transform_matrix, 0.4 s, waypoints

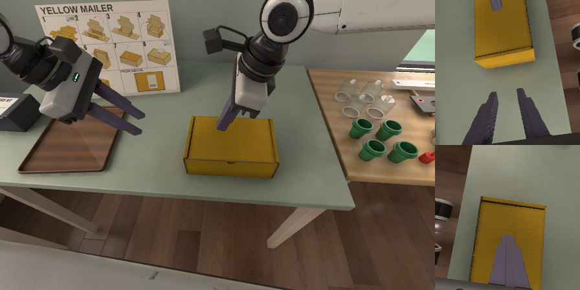R 459 47 146, 8 33 -94, 99 6 10, 0. L 432 250 150, 26 -41 -87, -97 -14 -22, 34. Base. Head 8 53. Camera 144 11 482, 60 9 -80, 15 -99 0
right matrix: -0.091 0.993 0.077 0.459 0.944 0.061 0.325 0.047 0.318 0.102 -0.943 0.146; gripper: 0.000
left matrix: 0.029 -0.966 0.257 0.432 -0.900 -0.137 -0.414 0.250 0.435 -0.219 -0.873 0.150; gripper: 0.034
base: 0.000 0.000 0.000
head: 0.148 0.919

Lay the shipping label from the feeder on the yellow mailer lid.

right matrix: -0.090 0.986 0.142 0.508 0.942 0.038 0.334 0.041 0.323 0.164 -0.932 0.162
left matrix: -0.003 -0.861 0.508 0.414 -0.948 -0.159 -0.277 0.383 0.319 -0.482 -0.816 0.158
head: 0.147 0.919
